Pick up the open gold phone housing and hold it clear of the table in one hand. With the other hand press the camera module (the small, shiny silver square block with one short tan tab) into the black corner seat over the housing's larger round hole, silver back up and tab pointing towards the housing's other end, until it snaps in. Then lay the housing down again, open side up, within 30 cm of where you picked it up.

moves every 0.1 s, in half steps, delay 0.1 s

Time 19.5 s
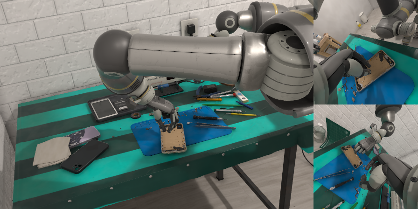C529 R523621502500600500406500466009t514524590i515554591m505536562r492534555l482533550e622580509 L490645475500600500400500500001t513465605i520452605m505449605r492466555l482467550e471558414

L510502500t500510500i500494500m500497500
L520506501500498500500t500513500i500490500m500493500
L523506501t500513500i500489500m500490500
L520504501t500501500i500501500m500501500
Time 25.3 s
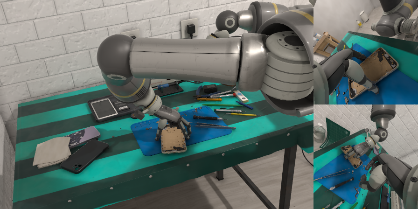C529 R523621502500600500406500466009t514524590i515554591m505536562r492534555l482533550e622580508 L494654475501600500400501498081t512511603i520413605m505410605r492466555l482467550e471562418

hold
Lt500498501i500502501m500503500
Lt500495501i500505500m500506500
hold
Lt500495501i500504500m500507501
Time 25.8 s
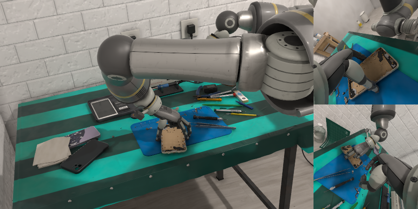C529 R523621502500600500406500466009t514524590i515554591m505536562r492534555l482533550e622580509 L495654475501600500400501498081t512507604i520417605m506411604r492466555l482467550e471562418

Lt500493501i500505500m500507501
Li500506501
Lt500499500i500501500
hold
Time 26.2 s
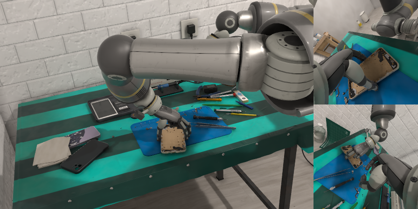C529 R523621502500600500406500466009t514524590i515554591m505536562r492534555l482533550e622580509 L495654475501600500400501498078t512506604i520418605m506412605r492466555l482467550e471562418

hold
Lm500507501
hold
hold
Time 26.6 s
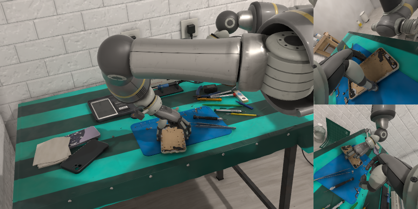C529 R523621502500600500406500466009t514524590i515554591m505536562r492534555l482533550e622580509 L495654475501600500400501498078t512506604i520418605m506413605r492466555l482467550e471562418

hold
Lt500495501i500502501m500502501
Lt500491502i500505501m500505501r500500499l501500499
Lt501486502i500508501m500507501r500500497l501500498
